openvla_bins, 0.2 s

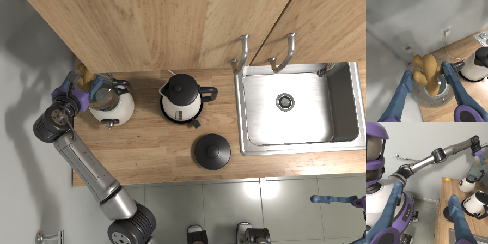R 315 230 676, -89 30 35, -15 -91 38, 100. L -287 -123 886, 11 -62 78, 99 16 -2, 64. Camera 1247, 1 -17 -99

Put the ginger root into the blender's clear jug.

128 128 128 128 128 128 255 130 124 148 123 127 127 139
